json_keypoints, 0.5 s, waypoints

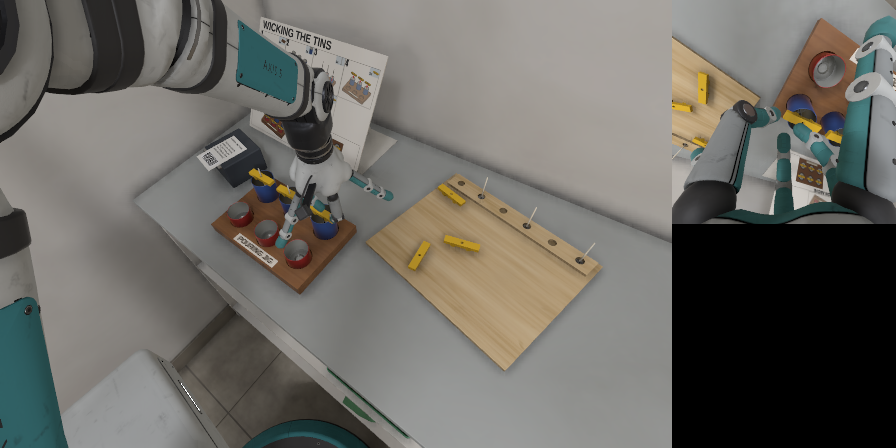R 523 254 147, 3 1 -100, 37 93 2, 25, tips 0 -20 146, 110 -36 132, 12 16 147, -12 17 147, -108 -35 133. Base. Camera 269 -102 672, 36 49 -80, 69 -71 -12
{"arm": {"points": [519.9, 253.0, 267.4, 514.9, 233.0, 147.2, 531.5, 274.4, 147.8], "thumb": [0.0, -19.9, 146.4], "index": [109.7, -35.5, 132.1], "middle": [11.9, 16.5, 146.9], "ring": [-12.3, 16.6, 146.6], "little": [-108.3, -35.3, 133.3]}, "base": [0.0, 0.0, 0.000]}

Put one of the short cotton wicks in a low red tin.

{"arm": {"points": [622.5, 196.8, 260.8, 621.8, 181.7, 140.3, 641.1, 212.9, 141.9], "thumb": [0.0, -17.0, 146.0], "index": [112.7, -36.5, 129.1], "middle": [9.0, 12.2, 146.0], "ring": [-9.9, 14.0, 146.2], "little": [-112.3, -36.3, 129.3]}, "base": [-0.2, 0.0, 0.000]}
